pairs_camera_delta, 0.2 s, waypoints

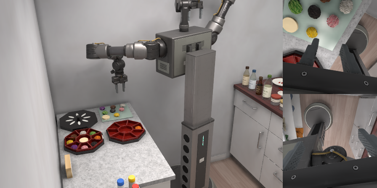R 402 -573 2162, 3 91 42, 82 -27 51, 110. L -160 -25 2190, 3 91 41, 88 -22 42, 45. Base. Camera 1936, -3 -91 -42

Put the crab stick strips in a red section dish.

R: position x=+2 y=+0 z=-2 rotation rx=+0.2 ry=-0.3 rz=+0.6 | L: position x=+1 y=-1 z=-2 rotation rx=+0.1 ry=+0.0 rz=+0.1 | base forward=+1 left=+0 turn_left=-0.1
